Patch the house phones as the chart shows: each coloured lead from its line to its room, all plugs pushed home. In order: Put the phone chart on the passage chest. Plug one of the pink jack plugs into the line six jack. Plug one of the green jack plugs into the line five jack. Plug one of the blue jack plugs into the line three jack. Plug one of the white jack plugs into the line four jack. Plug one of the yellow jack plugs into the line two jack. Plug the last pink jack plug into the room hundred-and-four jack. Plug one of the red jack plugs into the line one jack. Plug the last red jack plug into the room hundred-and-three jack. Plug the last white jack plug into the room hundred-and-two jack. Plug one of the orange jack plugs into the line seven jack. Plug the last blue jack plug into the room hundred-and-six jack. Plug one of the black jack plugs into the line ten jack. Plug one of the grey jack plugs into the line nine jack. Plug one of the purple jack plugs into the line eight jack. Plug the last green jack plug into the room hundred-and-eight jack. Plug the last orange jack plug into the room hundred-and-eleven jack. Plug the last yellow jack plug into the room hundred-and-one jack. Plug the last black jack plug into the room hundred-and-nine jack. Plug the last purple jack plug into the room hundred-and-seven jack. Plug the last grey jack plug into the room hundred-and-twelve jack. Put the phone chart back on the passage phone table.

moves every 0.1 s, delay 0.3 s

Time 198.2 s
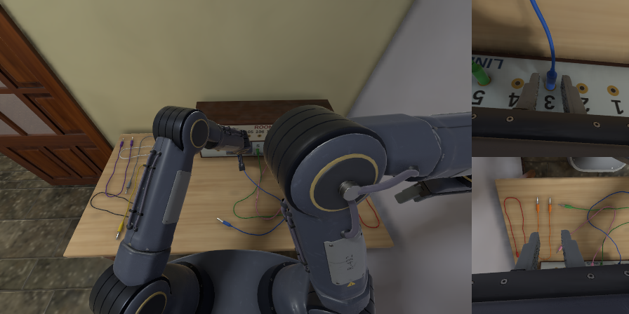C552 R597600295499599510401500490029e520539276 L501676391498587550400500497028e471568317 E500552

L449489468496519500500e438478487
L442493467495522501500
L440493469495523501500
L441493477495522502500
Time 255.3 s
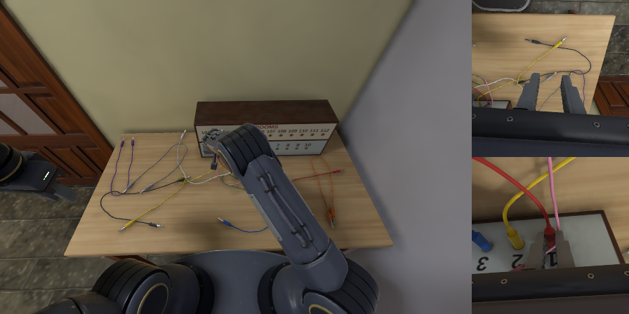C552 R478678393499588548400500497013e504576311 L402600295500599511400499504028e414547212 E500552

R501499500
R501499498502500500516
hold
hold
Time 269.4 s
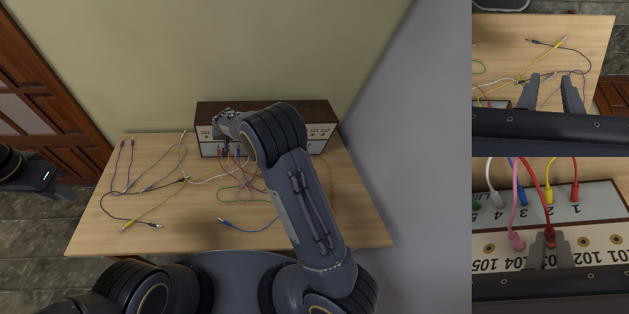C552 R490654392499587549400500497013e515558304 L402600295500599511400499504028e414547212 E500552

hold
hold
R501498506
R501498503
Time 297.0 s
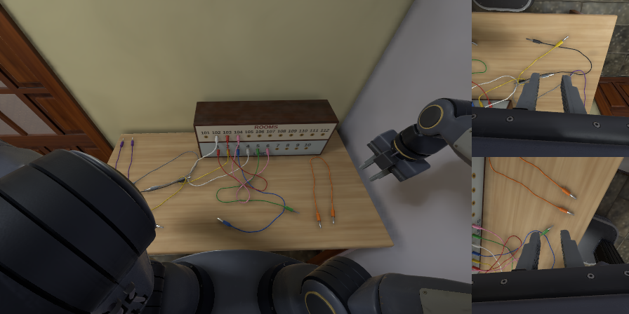C552 R592615321497599515538515409027e583537237 L401600295501599511400500504028e471532255 E500552

R493521502496511504500e494496520
R493523501496511505500
R493522501497511505500
R493521500497510505500
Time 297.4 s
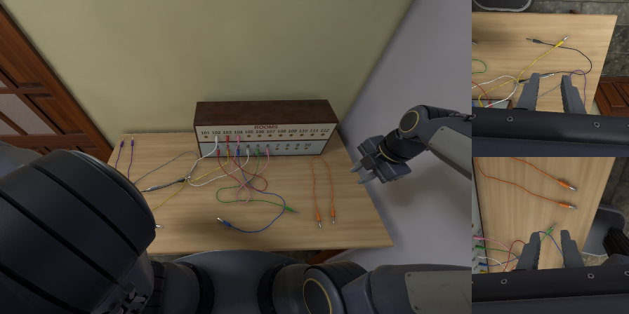C552 R589622322495599512524512404027e580535243 L401600295501599511400500504028e471532255 E500552

R494521499497510506500
R495520499497510506500e505502516
R495519498497509505500e508504513
R495518498497509505500e509505512
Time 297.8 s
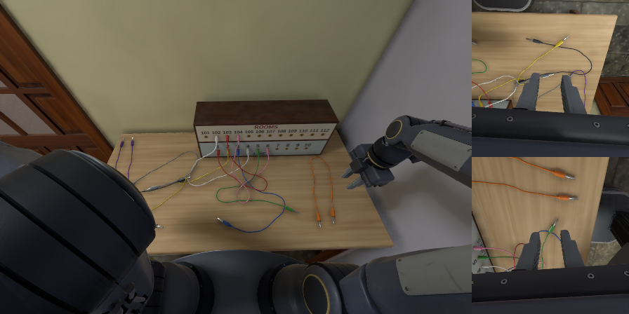C552 R586631323489599507509508401027e579534251 L401600295501599511400500504028e471532254 E500552

R495516498498508505500e508504511
R495514498498507505500e507503509
R495512497498507505500e506504508
R497510498499506504500e505504506
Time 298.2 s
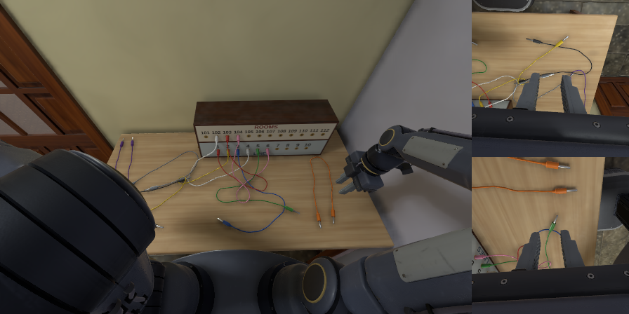C552 R584640323481598505494504400027e582535258 L401600295501599511400500504028e470532254 E500552

R497507499499505503500e505503504
R498506498499503502500
R498504499499502501500
R499502499500502501500
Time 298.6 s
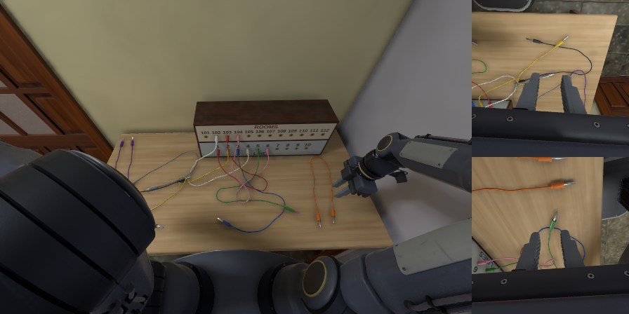C552 R583644322476597505486501401027e583537261 L401600295501599511400500504028e471532254 E500552

R499500499
hold
hold
R500501500500511501500
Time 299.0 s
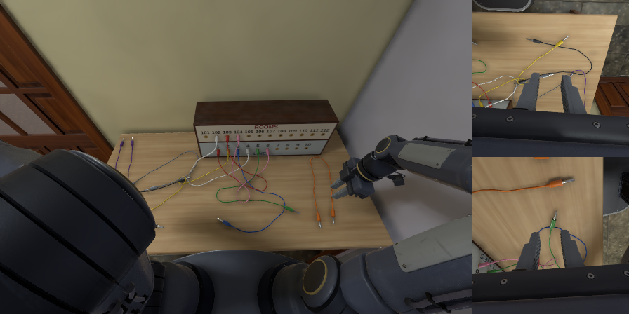C552 R582646322475597504483500402027e585537262 L401600295501599511400500504028e471532254 E500552

R500503502500523501500
R500505503501532501500
R500505503501536502500
R501506503502539502500
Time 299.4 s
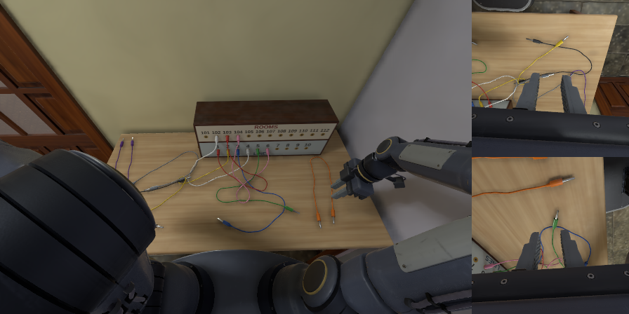C552 R582646322474596507473500404027e585537262 L401600295501599511400500504028e471532254 E500552

R501506503502540502500
R502505503502538501500
R502505503502538501500
R502505503502539501500
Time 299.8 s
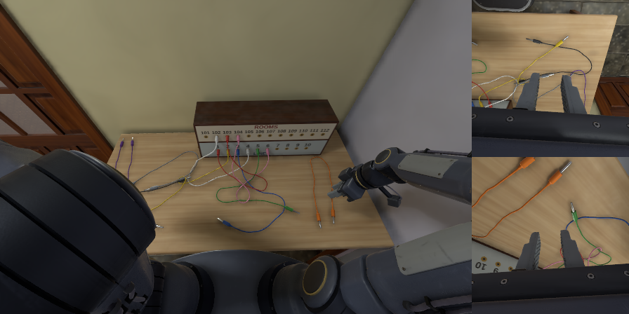C552 R583649324481595523424500436027e583536259 L401600295501599511400500504028e471532254 E500552

R502505502502538501500
R502505502502535500500
R502504502502530500500e490497510
R502504501502528500500e487496512
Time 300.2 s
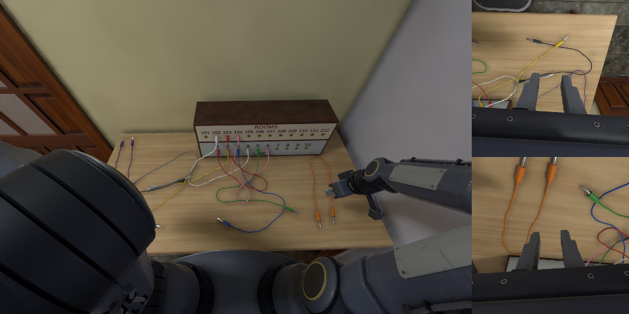C552 R584651326493595531402500478027e582535258 L401600295501599511400500504028e471532254 E500552

R502503501502529500500e484496514
R502504500502529500500
R502504500502531500500
R503505499502535499500
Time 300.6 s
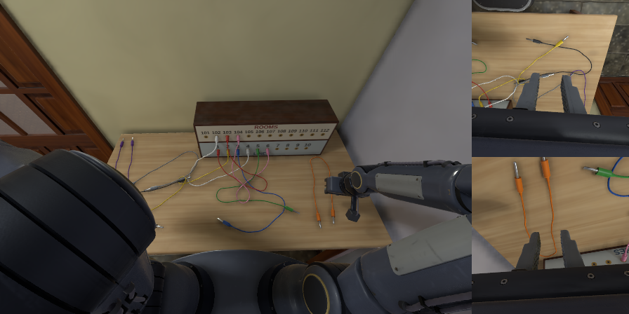C552 R585653326507594534402500520027e578534261 L401600295501599511400500504028e471532254 E500552

R503505499501539498500
R503505499502540498500
R503506499502540498500
R503506498502540498500
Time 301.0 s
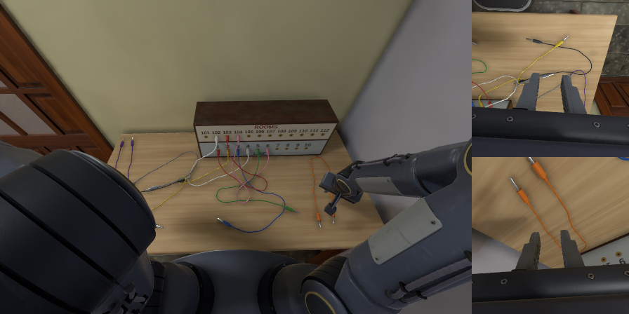C552 R586655327523593529421500561027e569533269 L401600295501599511400500504028e471532255 E500552

R502506497501540498500
R501505497501538498500
R501506497500539498500
R500506496500539498500e490514525
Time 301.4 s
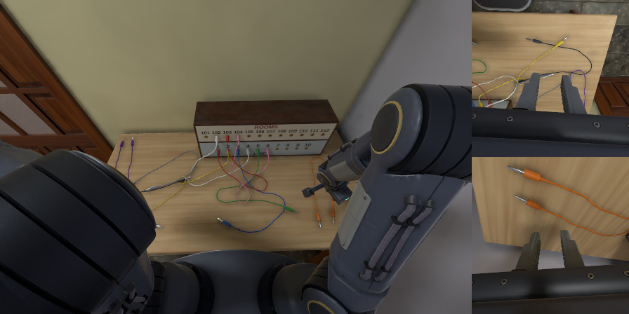C552 R587658326539591511474500596027e549536285 L401600295501599511400500504028e471532254 E500552

R500506496500539498500
R500506496500538498500
R499506497499538498500
R498506497499539499500
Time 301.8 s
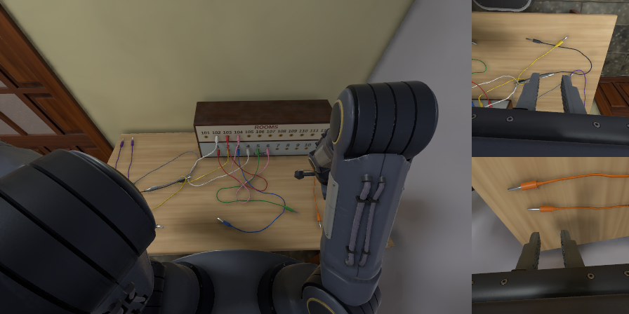C552 R587661325542590490522500597027e544541293 L401600295501599511400500504028e471532254 E500552

R497506497498540499500
R497506497498540499500
R497506498498538499500
R497505498499538499500
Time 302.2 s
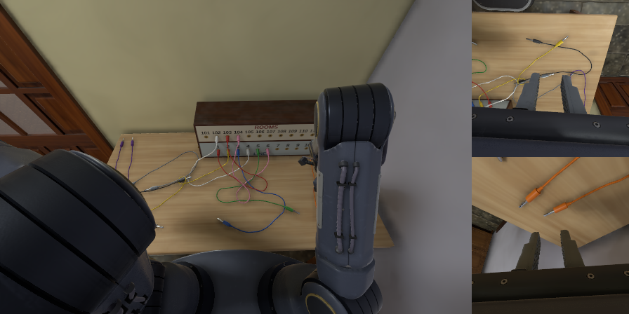C552 R587664324530589465576500565027e543549305 L401600295501599511400501504028e471532254 E500552

R496505499498536499500
R496504500498531500500
R497504500499523500500
R499501499500511500500
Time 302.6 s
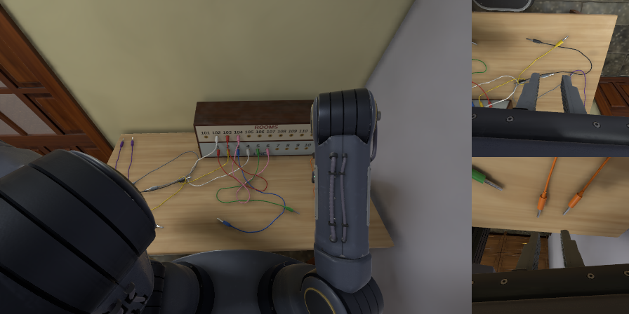C552 R585666324509587452599500517027e546556312 L401600295501599511400500504028e471532254 E500552

R500500498500503500500
hold
R500500499
hold
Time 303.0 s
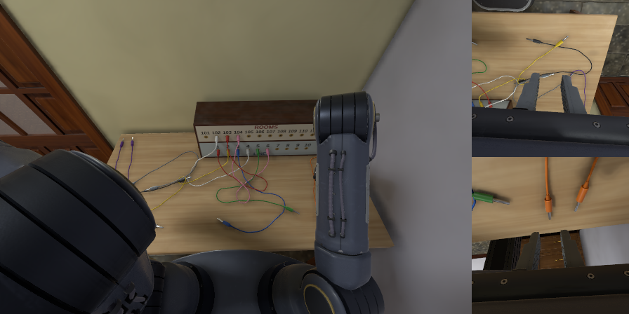C552 R584667324498587450600500496027e549559314 L401600294501599511400500504028e471532254 E500552

hold
R499508495
R499520489500501500500e505508506
R498531485
R499537483501501500500
R498535486
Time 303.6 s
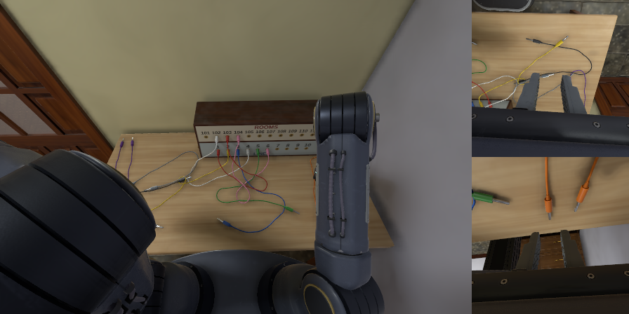C552 R584668324498587450600500496027e549559315 L401600295501599511400500504028e471532254 E500552

R499528491501501500500
R499524496
R500520498
R500513500500500500500
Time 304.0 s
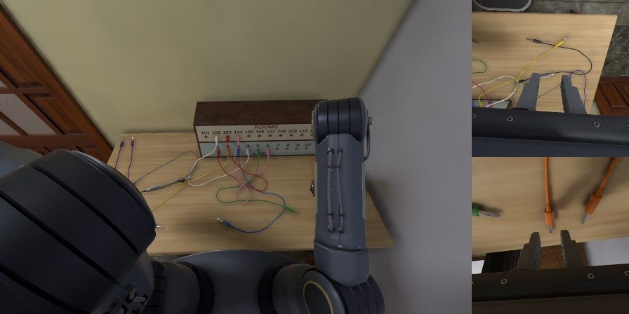C552 R583683317497587450600500495027e551568321 L401600295501599511400500504028e471532254 E500552

hold
R500500499
R500499499500500500473
hold
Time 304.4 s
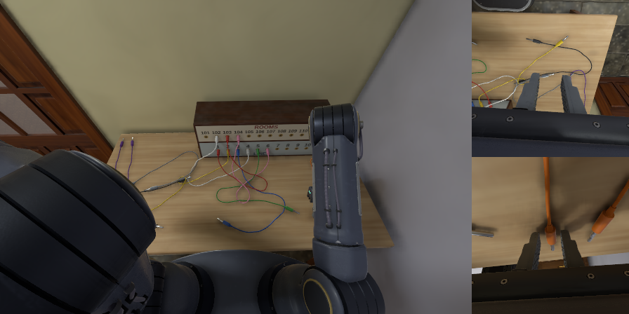C552 R583690317497587450600500494027e552572324 L401600295501599511400500504028e471532254 E500552

hold
hold
hold
hold
hold
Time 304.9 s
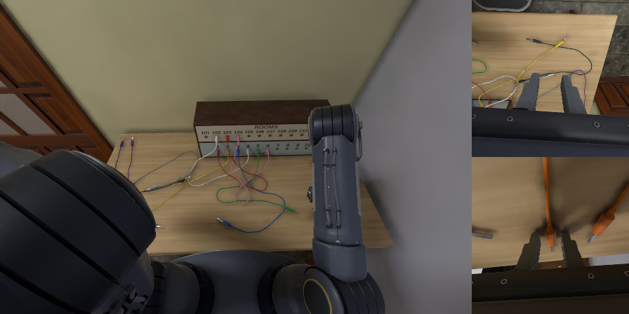C552 R583691317497586450600500494024e552572324 L401600295501599511400500504028e471532254 E500552

hold
R500485499
R499470500500498500500
R497461504501491500500
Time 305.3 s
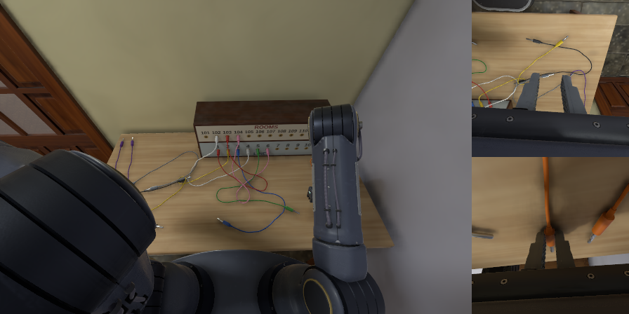C552 R583691317497586450600500494013e552572324 L401600295501599511400500504028e471532254 E500552

R496462509500481500500
R493474516500470500500
R491488520499463500500
R490496523499459500500
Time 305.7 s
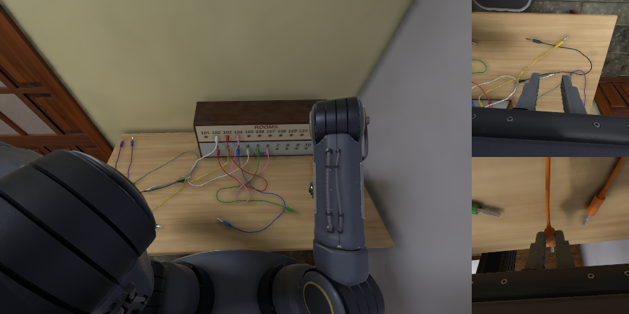C552 R583679318501587451600500503013e550565319 L401600294501599511400500504028e471532254 E500552

R490497524500459499500
R490497524501460500500e479494491
R489496525501460500500e482493490
R488496527500459500500e483493489
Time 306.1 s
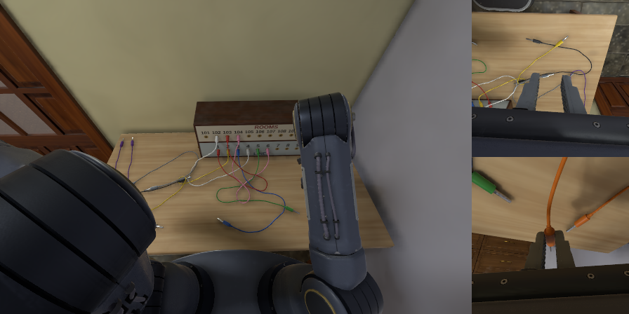C552 R579674327526586457585501553013e539560314 L401600295501599511400500504028e471532254 E500552

R487496527500458500500
R487497526500459500500
R487496526501459500500
R486496526501460500500
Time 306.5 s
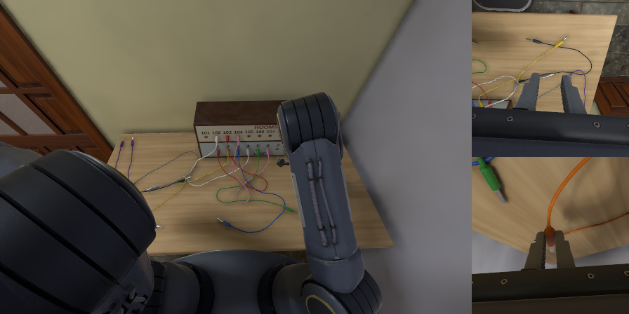C552 R574672339547587482535500594013e529557309 L402600295501599511400501504028e471532254 E500552

R485496526500460500500
R485497526500459500500
R484497526500459500500
R483496526501459500500
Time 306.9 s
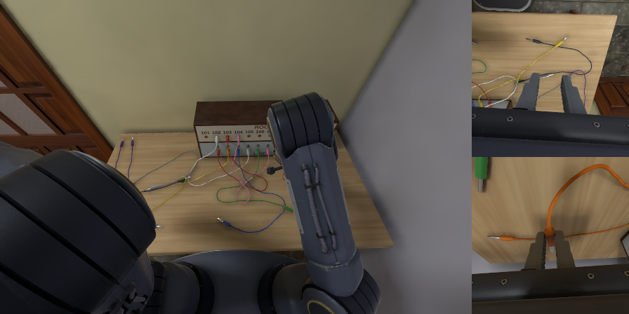C552 R568671350549587511477500597013e525554305 L402600295501599511400500504028e471532254 E500552

R482496525501460500500
R481496525500459501500
R482496524500459501500
R482496524500460500500
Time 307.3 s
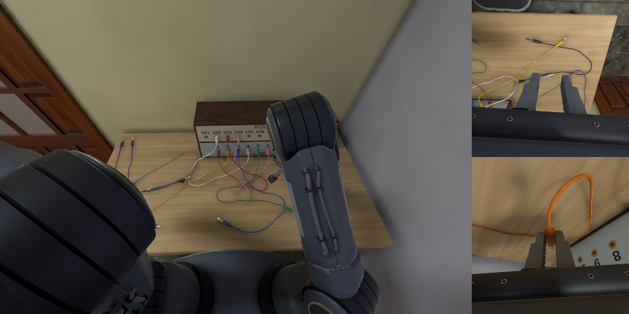C552 R562670360537586534432500573013e525553303 L402600295501599511400501504028e471532254 E500552

R481499523500461500500
R485506525500468500500e547506515
R490514526501479501500e541515520
R495519523500489501500e525521522
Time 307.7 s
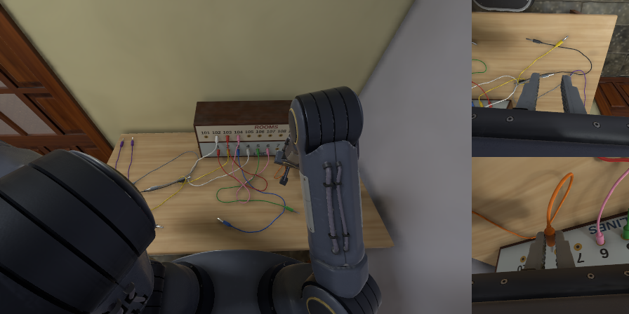C552 R554669371512587548403501523013e534550304 L402600295501599511400501504028e471532254 E500552

R498518519e509520519
R499512510e500513512
Re499506505
hold
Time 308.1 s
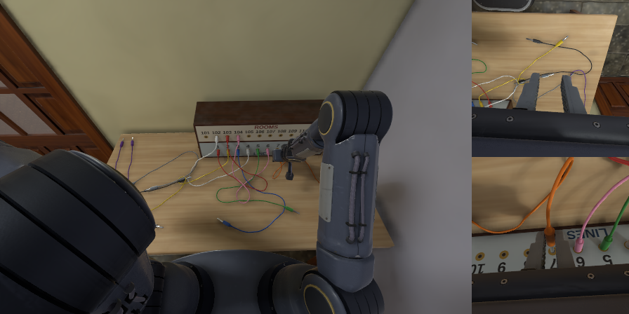C552 R550676381498587550400500496013e550557313 L401600294501599511400501504028e471532254 E500552

hold
hold
hold
R500502501e512504503
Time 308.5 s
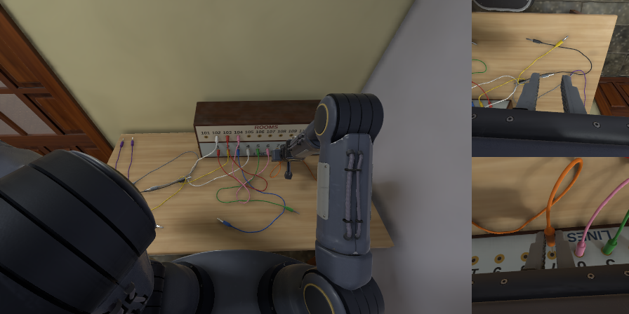C552 R550677383498587550400500497013e550559314 L401600294501599511400501504028e471532254 E500552

R501501506e534506502
R502498509501500500500e538507502
R501497508e526506501
R500498506e513505502
R500499504e509505502
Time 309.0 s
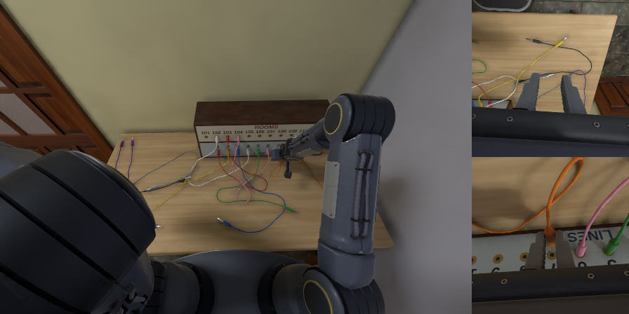C552 R550678385498587550400500497013e560560315 L401600294501599511400501504028e471532254 E500552

R500499504e507504502
R499500504e506504502
R500499502e503503501
Re501501500
